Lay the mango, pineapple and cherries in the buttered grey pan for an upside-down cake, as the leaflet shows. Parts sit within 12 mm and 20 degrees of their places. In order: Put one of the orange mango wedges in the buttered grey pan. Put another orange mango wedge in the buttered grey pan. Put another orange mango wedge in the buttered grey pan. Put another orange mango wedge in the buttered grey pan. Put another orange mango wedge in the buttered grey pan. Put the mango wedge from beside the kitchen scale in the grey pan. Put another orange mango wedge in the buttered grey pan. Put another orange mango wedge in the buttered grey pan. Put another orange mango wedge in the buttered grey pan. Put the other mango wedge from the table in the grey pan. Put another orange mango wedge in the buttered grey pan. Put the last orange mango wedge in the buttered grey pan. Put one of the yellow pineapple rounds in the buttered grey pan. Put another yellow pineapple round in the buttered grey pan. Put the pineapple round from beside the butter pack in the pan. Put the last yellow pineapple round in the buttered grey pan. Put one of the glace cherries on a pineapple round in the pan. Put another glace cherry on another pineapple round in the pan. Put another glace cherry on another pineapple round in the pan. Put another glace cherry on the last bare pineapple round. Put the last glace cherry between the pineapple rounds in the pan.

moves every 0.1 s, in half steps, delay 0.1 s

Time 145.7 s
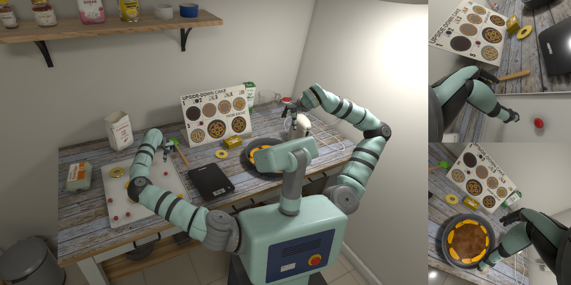C539 R578658483500600500470500595080t513490603i518589604m503590605e654643446 L442719486500600500458500409048t513502604i513419606m506463562e435678393

B501551541
B502542534
B501530525
B501517514
hold
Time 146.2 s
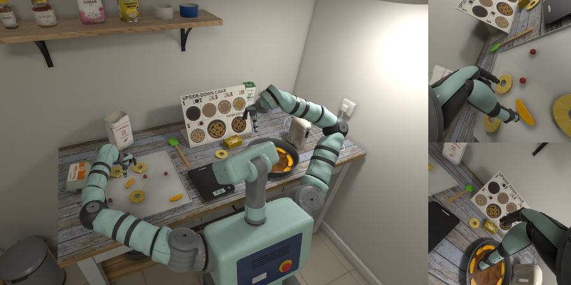C539 R544658476501600500459500591080t513490603i518589604m503590605e625643450 L408720465501600501469501405048t513502604i513419606m506463562e413678372

hold
hold
hold
hold
hold
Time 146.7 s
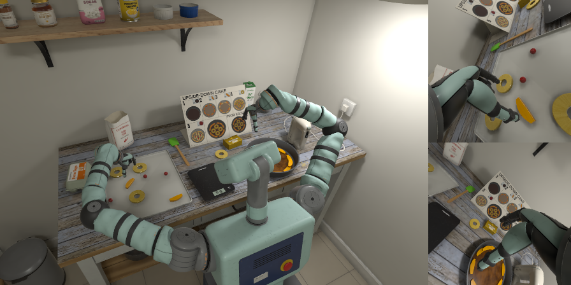C539 R545658477500600500459500591080t513490603i518589604m503590605e624643450 L409719465500600500468500405048t513502604i513419606m506463562e413678372

hold
hold
L499522494500502500500
L494550487
L492566488500502500500
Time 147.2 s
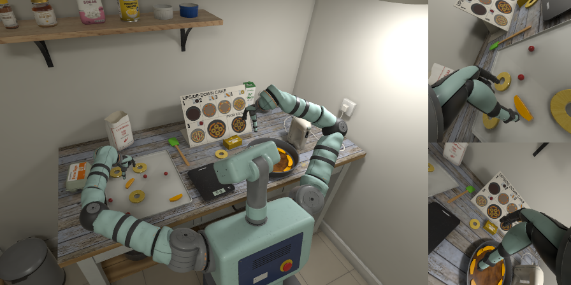C539 R546658477500600500459500591080t513490603i518589604m503590605e624643450 L409725464500600500468500405048t513502604i513419606m506463562e412681371

L494570492
L500558496
L503538496
L504518498
hold
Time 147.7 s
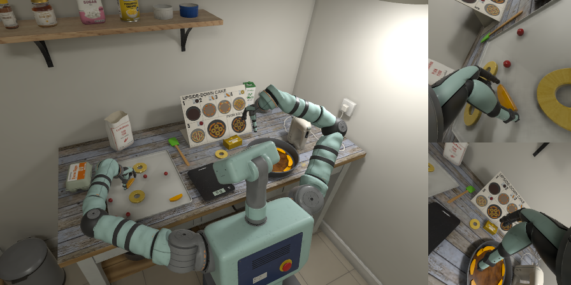C539 R545658477500600500459500591080t513490603i518589604m503590605e624643450 L408739463500600500467500406048t513502604i513419606m506463562e412688371

hold
L501496497t500497500i500502500
Lt500495500i500504500
hold
L502496499t500496500i500504500
Lt500496500i500504500
Lt500499500i500501500
